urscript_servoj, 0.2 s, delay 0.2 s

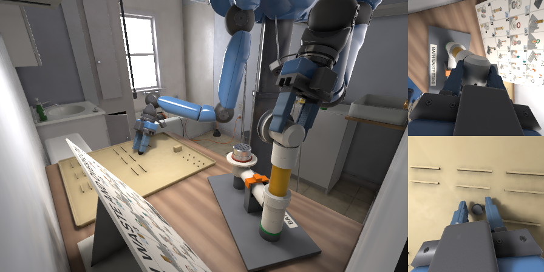R joints 93 2 105 25 -90 -54, 154 -643 885, 42 -28 -86, -57 -82 -1, 35. L joints -38 44 86 5 -104 56, 580 -192 1132, 30 -34 -89, 21 -89 41, 46. Torso joints 720. Base. Camera 925 -356 1268, -92 0 -39, 0 100 -1
servoj([1.6230, 0.0337, 1.8273, 0.4448, -1.5664, -0.9471]) # right
rq_move(159) # right
servoj([-0.6558, 0.7758, 1.5076, 0.0853, -1.8162, 0.9759]) # left
rq_move(129) # left
set_torso([0.720])
set_base([0.000, 0.000, 0.0000])

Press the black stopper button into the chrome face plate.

servoj([1.6220, 0.0264, 1.8178, 0.4401, -1.5445, -0.9573]) # right
rq_move(254) # right
servoj([-0.6556, 0.7759, 1.5091, 0.0855, -1.8177, 0.9760]) # left
rq_move(156) # left
set_base([0.000, 0.000, 0.0001])
